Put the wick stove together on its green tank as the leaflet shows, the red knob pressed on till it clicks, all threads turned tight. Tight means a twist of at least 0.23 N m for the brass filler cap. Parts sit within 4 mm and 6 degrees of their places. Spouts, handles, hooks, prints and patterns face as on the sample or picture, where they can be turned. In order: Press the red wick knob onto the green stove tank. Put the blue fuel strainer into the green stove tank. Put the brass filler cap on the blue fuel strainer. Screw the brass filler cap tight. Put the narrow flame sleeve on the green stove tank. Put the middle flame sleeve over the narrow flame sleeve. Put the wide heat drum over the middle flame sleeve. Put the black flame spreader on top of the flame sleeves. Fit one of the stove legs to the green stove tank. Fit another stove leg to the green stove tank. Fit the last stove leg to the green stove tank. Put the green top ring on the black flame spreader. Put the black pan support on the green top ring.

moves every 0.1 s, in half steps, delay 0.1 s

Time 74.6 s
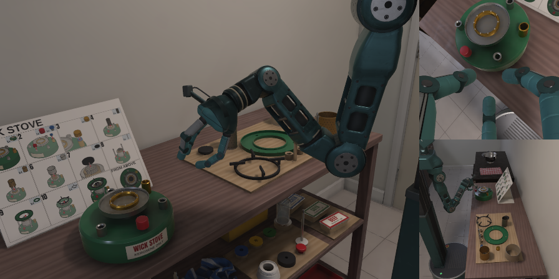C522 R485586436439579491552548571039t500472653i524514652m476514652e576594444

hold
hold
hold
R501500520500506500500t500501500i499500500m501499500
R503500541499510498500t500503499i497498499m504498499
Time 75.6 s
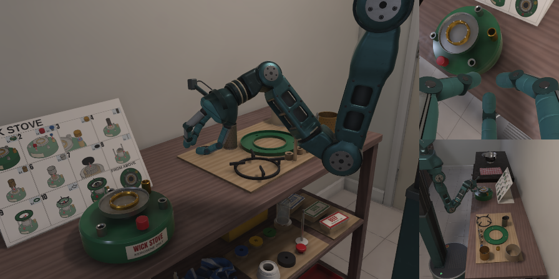C522 R486585454440580501563547561022t500479650i517510649m484509649e576594446

R510498601502528499500
R517498603502530499500t500497501
R525500601502530499500
R536502598502532499500
R546500593502532499500
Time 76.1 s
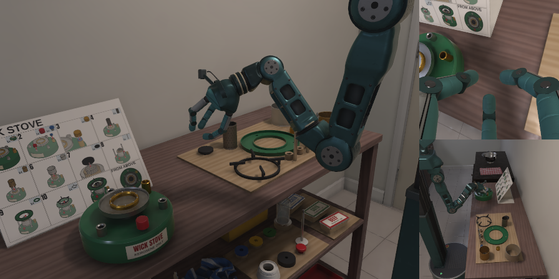C522 R490585481442580517577546544032t500475653i521512652m479512653e575593451

R556500586500532500500
R565500580499534498500
R573502572499534498500
R580502566499532498500
R586502558501532498500
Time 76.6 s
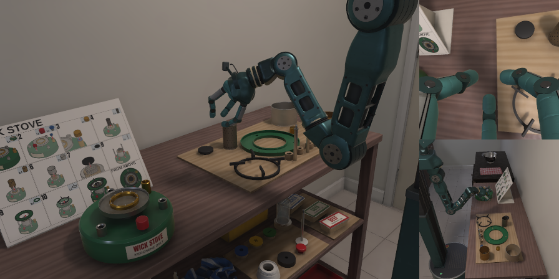C522 R506586504450580533587546518033t500475653i522512653m479512653e579594452

R591502552501530498500
R593500548499530498500
R593498548498528499500
R595498545496528499500
R593498548496526499500
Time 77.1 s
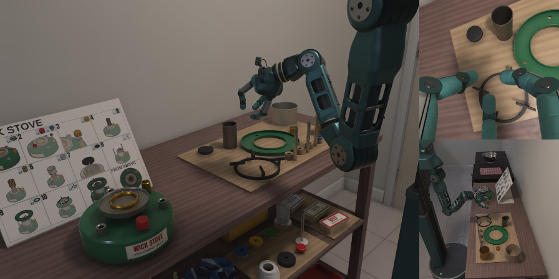C522 R534586520463581544589545492033t500475653i522512653m479512653e585594449

R593496548492524500500
R594494550489522499500
R594490551485520500500
R592488552481518499500
R592486552477516500500
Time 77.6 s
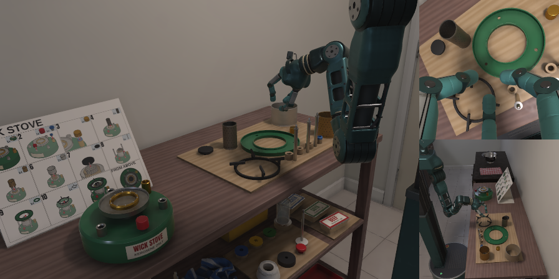C522 R557584531470585544585544471033t500475653i522512653m479512653e588593458

R591484552475514498500
R591486554471512499500
R589492553467510500500
R584512550467508499500
R576536546470508498500
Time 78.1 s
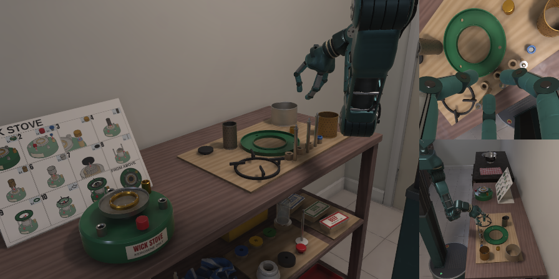C522 R581581545474593524580535451033t500475653i522512653m479512653e599584481

R562560537477508498500
R546576527483506498500
R530586519489504499500
R520590513493502498500
R512590507495502497500
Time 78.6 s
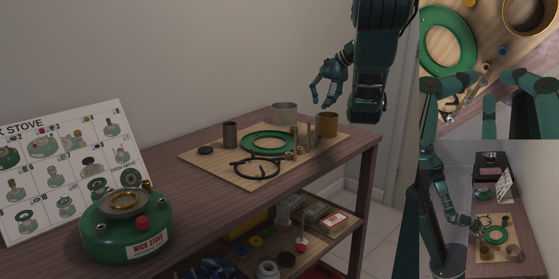C522 R597598553475597505577523441033t500475653i522512653m479512653e604580487

R507584504
R505570503
R502550501500500500500
R500526500
hold
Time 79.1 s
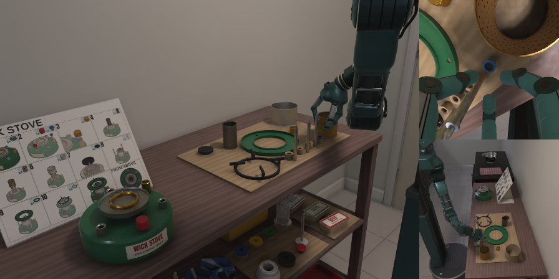C522 R599618555476597503577521440033t500475653i522512653m479512653e603582483

hold
hold
hold
R495514503
R491528506
R489534507500502500500
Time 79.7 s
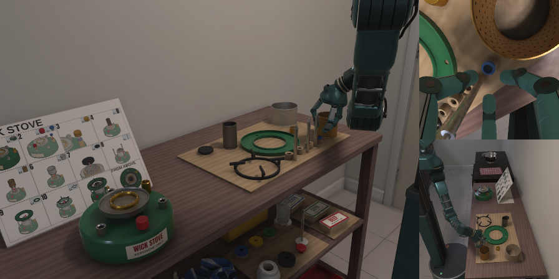C522 R598620555476597503577521440033t500475653i522512653m479512653e603583482

R489534507
R491532505
R495526503
R499514502
hold
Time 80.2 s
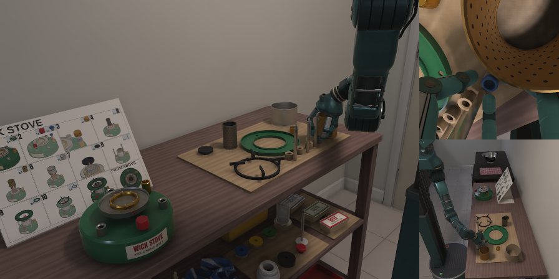C522 R596628556476597503576521439033t500475653i522512653m479512653e602583482

hold
Rt500503500i497499500m503498500
Rt500506500i496497500m505497500
hold
Rt500506500i495497500m505497500
Rt500505500i495497500m505497500
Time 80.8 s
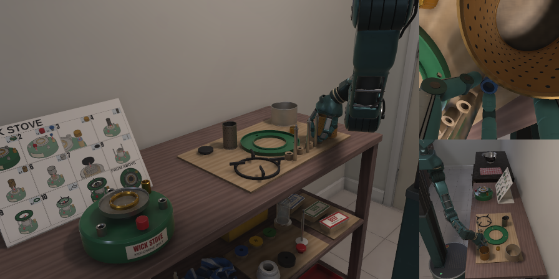C522 R596629557476597503576521439023t500480653i518510653m483510653e602583482

Rt500503500m505497500
Rt500503498i496498498m504497497
Rt500507496i491495495m510494494
Rt500512494i487492492m514492491
Ri486492492m514492492
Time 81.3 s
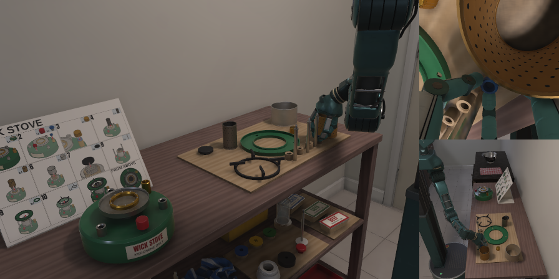C522 R596629557476597503576521439019t500483652i516509653m485509653e602583482

R500496500
R500480500
R500460500
R506442498
R514430498
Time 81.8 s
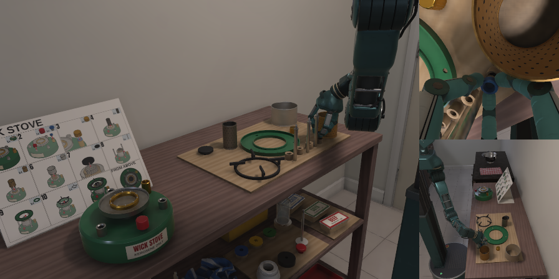C522 R596623557476597503576521439018t500483652i515509652m485509652e602583482

R514424498
R507424496502498499500
R498422494504498501500
R490420492504498501500
R482420488506496500500
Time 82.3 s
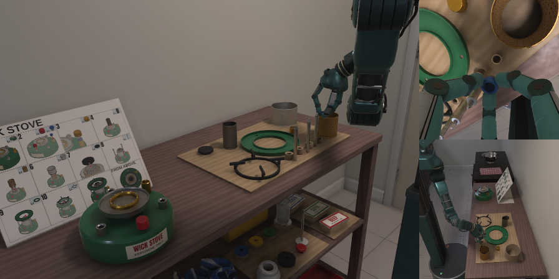C522 R598603556476597506577523440018t500483652i515509652m485509652e604580486

R475422482508496500500
R464426472513494501500
R451432465519492501500
R436454455525488502500
R425478443529486501500
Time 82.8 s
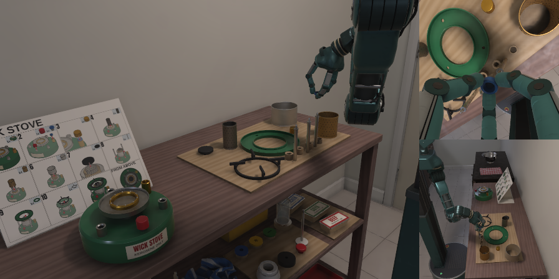C522 R589583549476595517580530448018t500483652i515509652m485509652e603580487

R416502440531486500500
R411516439533484500500
R409524437531482498500
R409524437525482500500
R407522438520480499500
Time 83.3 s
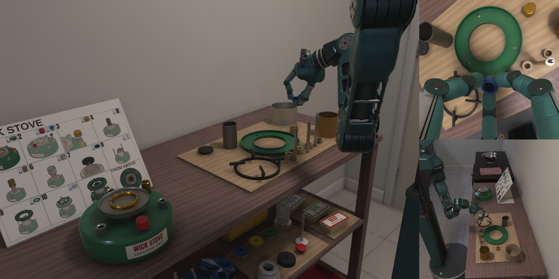C522 R565585534473588540587540470018t500483652i515509652m485509652e591591466

R407522440516478500500
R409520439512474499500
R409516439510474499500
R407514440508472500500
R407514440504470501500
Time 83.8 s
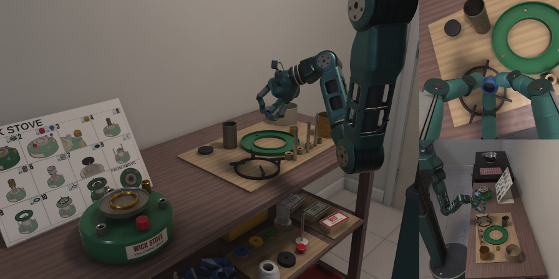C522 R540590518465582544591541495018t500483652i515509652m485509652e587595445

R407512440502468501500
R407512440501468502500
R407510440498470501500
R410510441496470501500
R410508441496472499500
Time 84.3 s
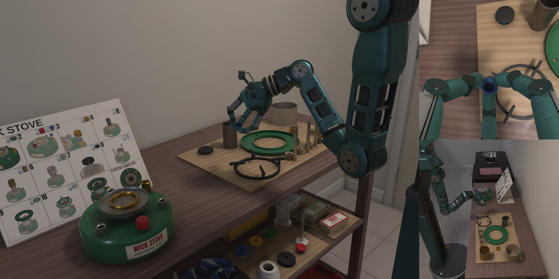C522 R515593501454582534589541521018t500483652i515509652m485509652e587595442

R410508441495476497500
R409506439493478496500
R409506439490482492500
R410504441487486489500
R410504441484488486500
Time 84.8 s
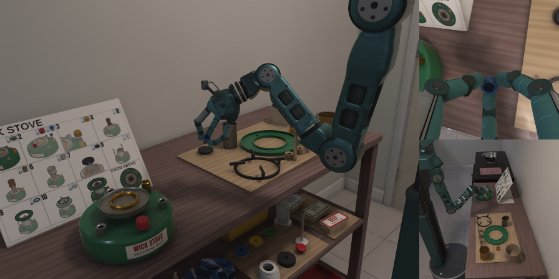C522 R491595485453586520585538536018t500483652i515509652m485509652e577594449

R407504440481492482500
R407504440479496477500
R410502441478500473500
R412502443478502473500
R413506445478502473500
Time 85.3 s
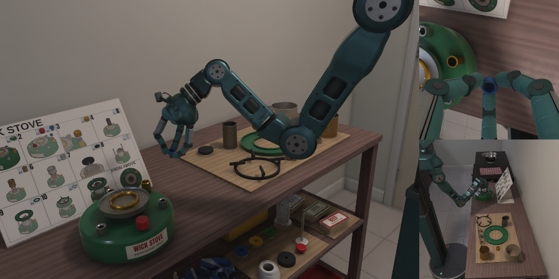C522 R467597468472596502591526534018t500483652i515509652m485509652e552586455

R420512449481502474500
R442516462487502481500
R462518475491502490500
R483512490495502497500
hold
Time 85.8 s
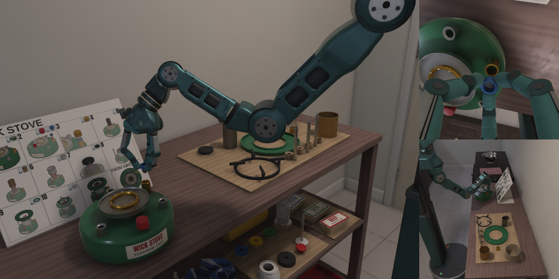C522 R451601457490599489595513529018t500483652i515509652m485509652e533574455

hold
hold
hold
R498518499503500497500
R499532496505500495500
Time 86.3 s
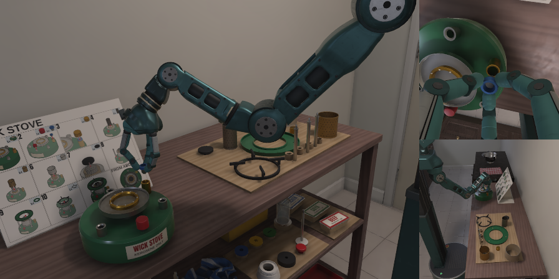C522 R451601457489599489595513529018t500483652i515509652m485509652e532573455

R499534496
R500526500
R501520502
R501516502
R502516499
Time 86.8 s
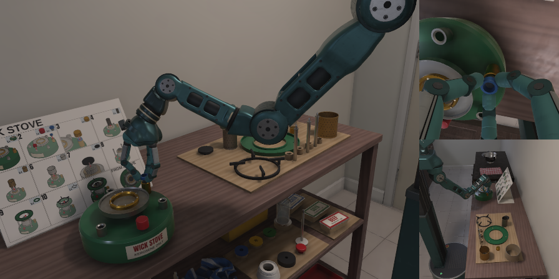C522 R451608457492599491595511529018t500483652i515509652m485509652e533574454

R502518499
hold
hold
hold
Rt500507497i490495495m510493495
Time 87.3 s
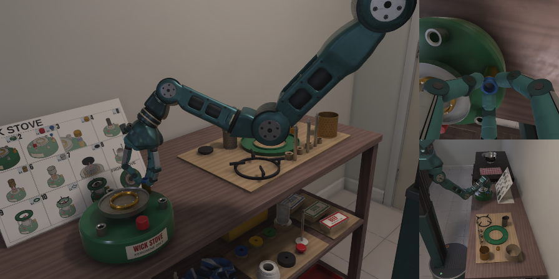C522 R451611457492599491595511529017t500483652i515509652m485509652e534575454

Rt500502499i496498498m504498498
Rt500499500i501500500m499500500
Rt500499500i501501500m499501500
Rt500498500i501501500m499501500
Rt500498500i502501500m498501500
Rt500494500i505503500m495503500
Rt500489500i510505500m491505500
Rt500490500m491505500
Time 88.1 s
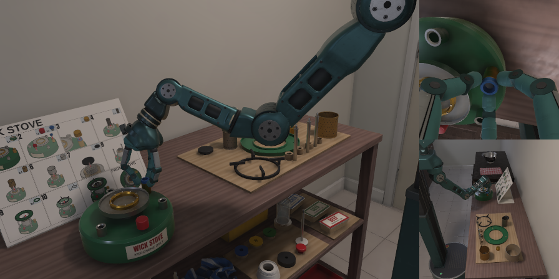C522 R451611457492599491595511529025t500479652i518511652m482511653e534575454

Rt500493500
hold
hold
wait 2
R501496502
R503480503
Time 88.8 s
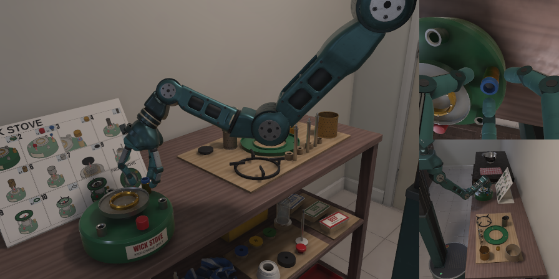C522 R451611457492599491595511529045t500469652i527516653m473516653e534575454

R508464508503500503500
R531466529509504512500
R553480552514508521500
R569492564515510525500
R575498571515510527500
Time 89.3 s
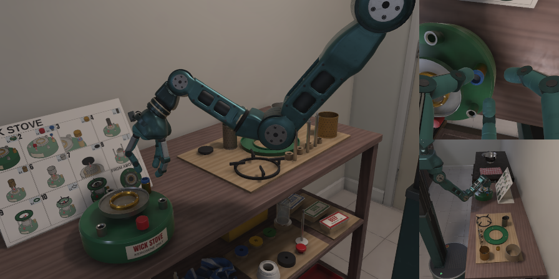C522 R457605463483598497595517527045t500469652i527516652m473516653e541580454

R578504575518510528500
R578506575518510530500
R578506575515512527500
R578506576514516523500
R579508578513518517500
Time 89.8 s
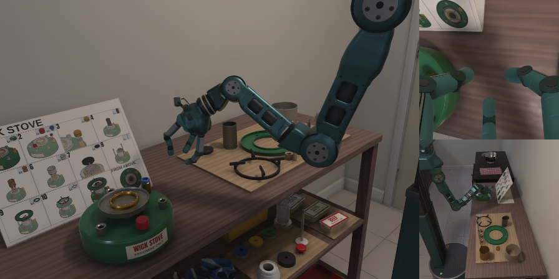C522 R477605483458590514590538522046t500469652i527516653m473516653e568592452

R579508578510518514500
R577508579507520513500
R576508577506522509500
R576508577505524505500
R574508577503526503500
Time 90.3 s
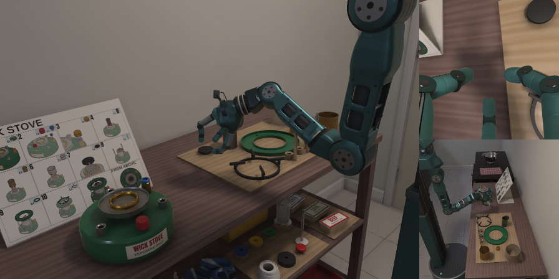C522 R498606504450582530587549511046t500469652i527516653m473516653e583594446

R575508579503526503500
R575508579502526501500
R576508577499528498500
R574506577499528498500
R575504579497526497500
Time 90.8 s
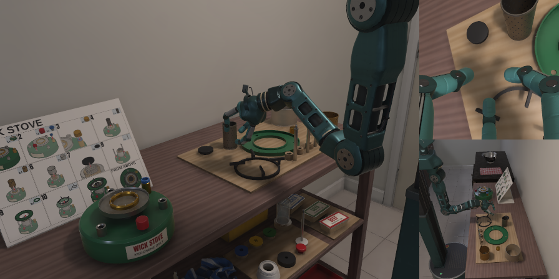C522 R518608526457580542586551491046t500469652i527516653m473516653e586595445

R575502579495524495500
R575498581492522494500
R575498579490520494500
R575496579485518491500
R575494579482516488500
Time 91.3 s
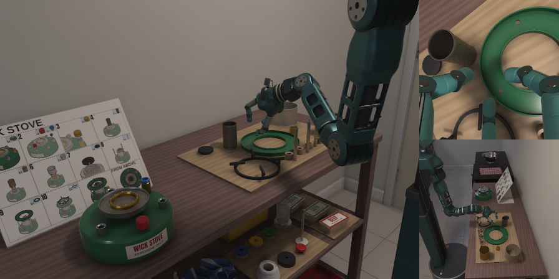C522 R539609547469584545583547470046t500469652i527516653m473516653e584593456

R575488581478514487500
R575488581474512486500
R574488582471510483500
R571490580468508482500
R568500577468506482500
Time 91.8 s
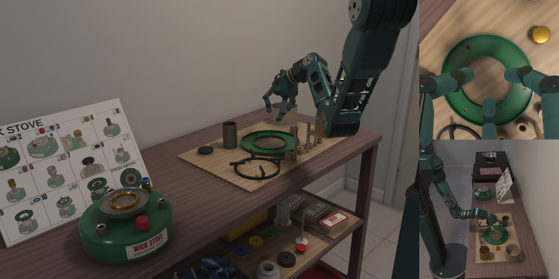C522 R560607568484595528583528451046t500469652i527516653m473516653e586584483

R567514573469506483500
R556536562474506486500
R544554548480504489500
R526560526489502490500
R511550510
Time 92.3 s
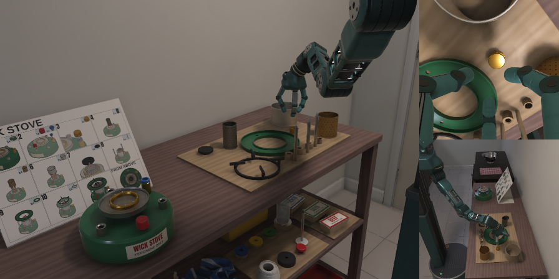C522 R576613585498600502582503443046t500469652i527516653m473516653e590563508

R502532501499500498500
R500512500
hold
hold
R500512500501500502500
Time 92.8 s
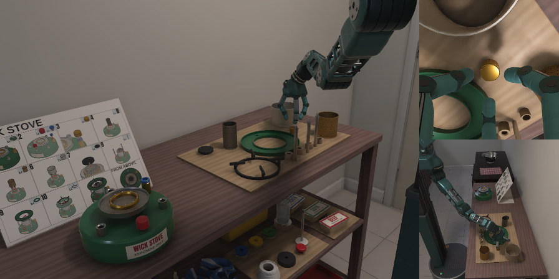C522 R578620586501600500582499443046t500469652i527516653m473516653e590560510

R500524500501502502500
R502536499
R500540500
R500536500
R500526500
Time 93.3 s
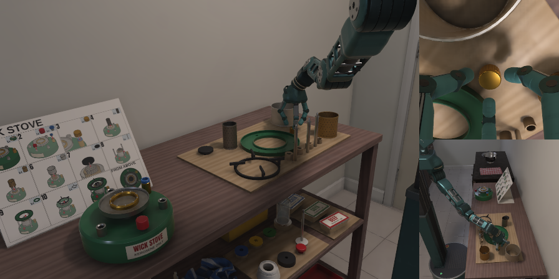C522 R578627586500600500582500442046t500469652i527516653m473516653e590559511

R500516500
hold
hold
hold
Rt500505500i496497500m505497500
hold
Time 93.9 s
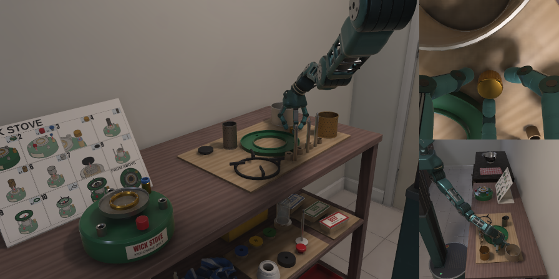C522 R578631586500600500582500442046t500469652i527516653m473516653e590558512

Rt500505500
Rt500505500i495497500m505497500
Rt500505500m505497500
Rt500505500i496497500m505497500
Rt500501500i499499499m502499499
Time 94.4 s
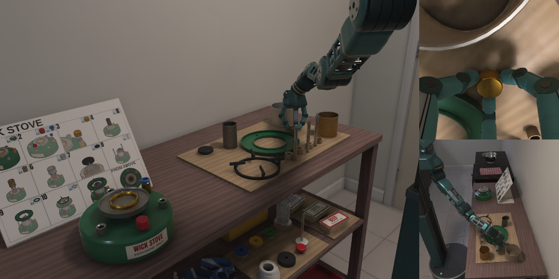C522 R578631586500600500582500442031t500476652i521512653m479512653e590558512

R499500498501500502500t500505498i493496497m507496496
Rt500509496i486492494m514492493
R500500500t500513494i482490491m518490491
R498488499502498499500
R495470495502496501500m516491492
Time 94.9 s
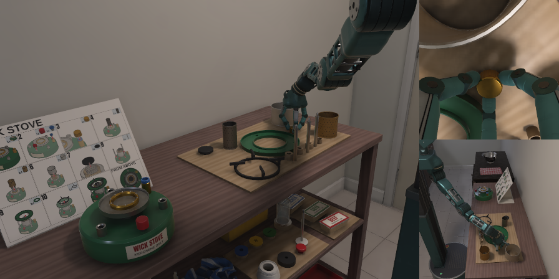C522 R578631586499600500582501442028t500478652i520511652m481511652e590558512

R485460483507490502500
R473456468514482507500
R460460453519474509500
R455462448521470509500
R453466448522470506500
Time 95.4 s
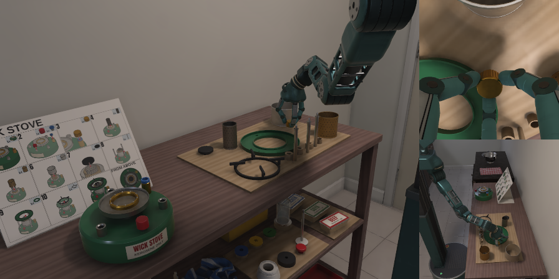C522 R573621581494599510588510454027t500478652i520511652m481511652e589571501

R454470450524470506500
R454472450524472506500
R454472450524472506500
R452472451524472504500
R447474450525470502500
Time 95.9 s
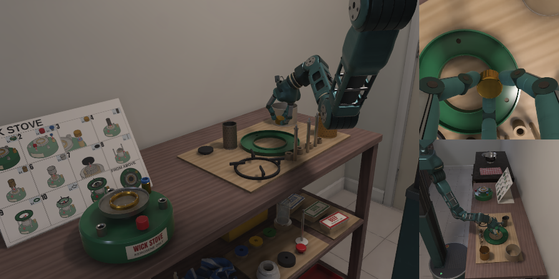C522 R560613567484594529596522482027t500478652i520511652m481511652e587583485

R441476449525470502500
R435476449523470502500
R426478449521470501500
R416482448521470501500
R406486450521470501500
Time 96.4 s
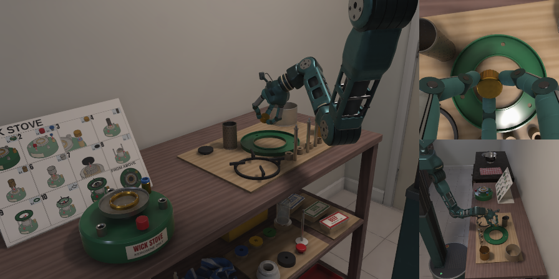C522 R543606554473586544596523514027t500478652i520511652m481511652e583589473

R401488454517472502500
R400492458515472500500
R399498461510474499500
R396500466509476502500
R394502468505476503500
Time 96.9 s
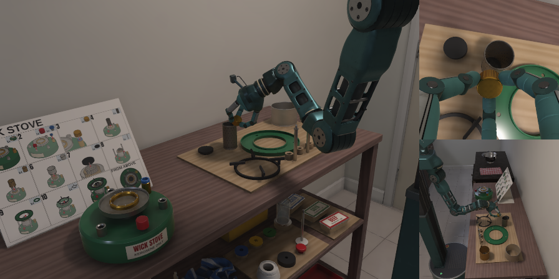C522 R516603543461579548589518542027t500478652i520511652m481511652e577590467

R395504470502476501500
R395506470502476501500
R396506466502476499500
R398502459503476497500
R404500451502474493500
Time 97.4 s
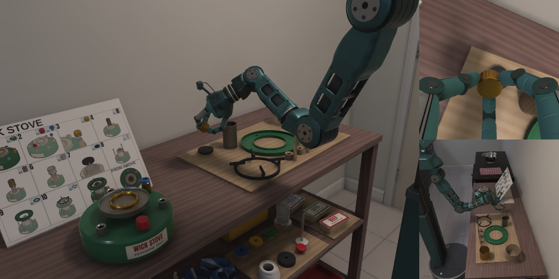C522 R487604534451577541578517561027t500478652i520511652m481511652e566586471

R408500442503472489500
R416498431502470485500
R426494424503470481500
R440490421503470479500
R451490418500470477500
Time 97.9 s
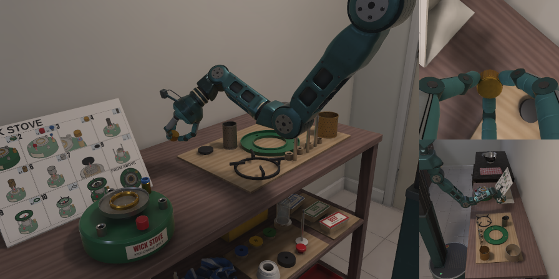C522 R464604517451582530561507579027t500478652i520511652m481511652e550579473

R464490419500470475500
R474486418499472473500
R482486418499472473500
R486486417497472474500
R489488418497472474500
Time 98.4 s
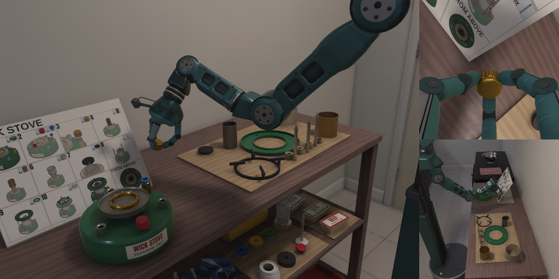C522 R455602495465592519538495593027t500478652i520511652m481511652e535571470

R491488420495472474500
R491488420493472475500
R491488420493472475500
R491492420491472475500
R492496422490474478500
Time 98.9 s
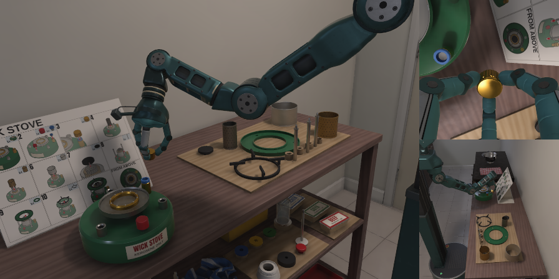C522 R452599473485598509511493599027t500478652i520511652m481511652e523560464

R493500434491478482500
R496506453494484487500
R499508473496490493500
R499506490497494497500
R499500498
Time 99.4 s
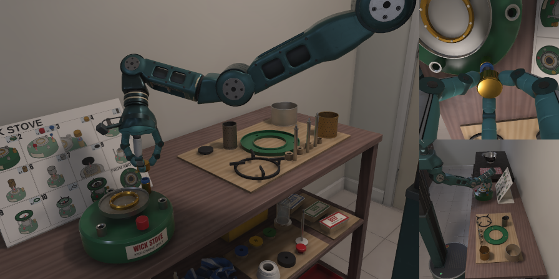C522 R451600457499600501492499600027t500478652i520511652m481511652e514550459

hold
hold
R500520500
R501536498499502498500
R501538498
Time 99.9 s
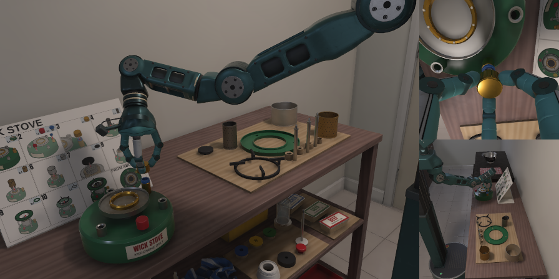C522 R451601457499600500491500600027t500478652i520511652m481511652e514550459

R500528500500500500500
R501522502
R500518500
R500510500
hold
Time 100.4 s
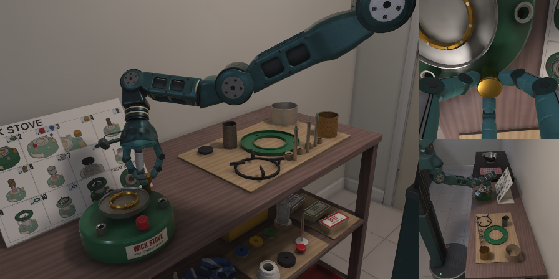C522 R451609457500600500492500600027t500478652i520511652m481511652e514550459

hold
R500500500500516500500
R500500500500534500500
R500500500500562500500
R500500500500584500500
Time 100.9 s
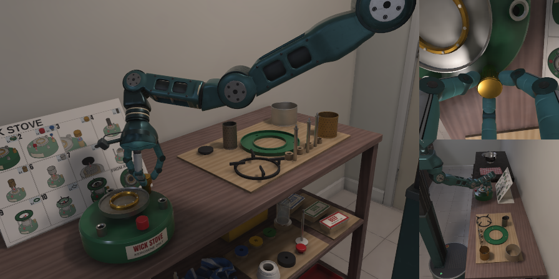C522 R451609457500600500503500600027t500478652i520511652m481511652e516553459

R500500500500594500500
R500500500500598500500
R502500499500598500500
R502500499500596500500
R502500501500596500500
